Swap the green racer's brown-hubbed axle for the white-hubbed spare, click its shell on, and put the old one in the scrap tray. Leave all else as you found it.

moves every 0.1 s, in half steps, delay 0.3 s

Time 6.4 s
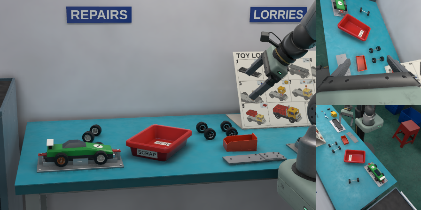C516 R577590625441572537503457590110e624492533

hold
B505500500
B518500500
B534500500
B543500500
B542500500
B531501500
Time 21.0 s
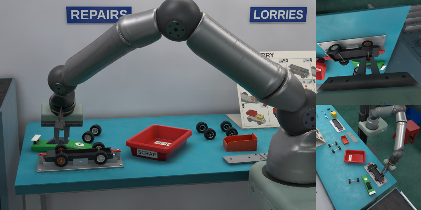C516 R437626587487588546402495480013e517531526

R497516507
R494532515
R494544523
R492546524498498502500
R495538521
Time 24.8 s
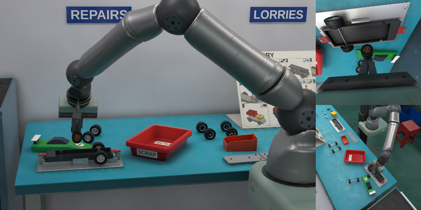C516 R444626610486588545402495480003e518528541

R547500587
R548498589500500502500
R546500590
R546500590
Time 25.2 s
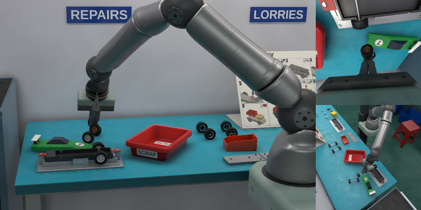C516 R456626632486588545402494480003e521526553

R545502586
R542506580
R530526558
R516548534
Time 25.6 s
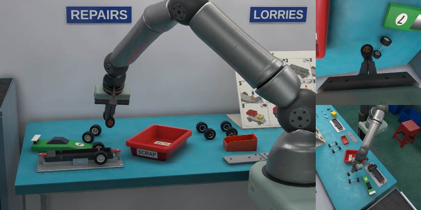C516 R466626651485588545402493480003e525526567

R507554515
R503548504
R502536500
R500524498498500500511
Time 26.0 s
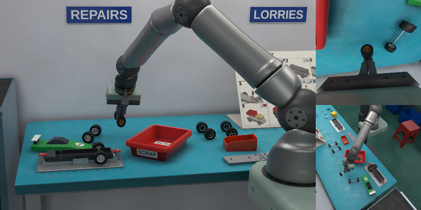C516 R473632664485588545402493480003e527530577

R500512500
hold
hold
hold
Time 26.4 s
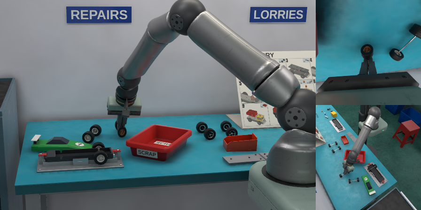C516 R474640665485588545402493480013e525534580

hold
hold
R501486496
R501470492
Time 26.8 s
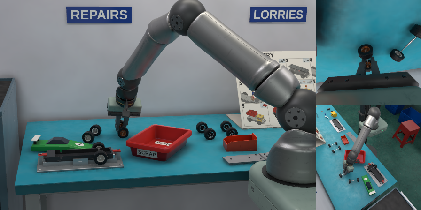C516 R474641665485588544402493480014e525534580

R493456485498502502500
R486452480495504507500
R484468478486506513500
R482486481481510519515
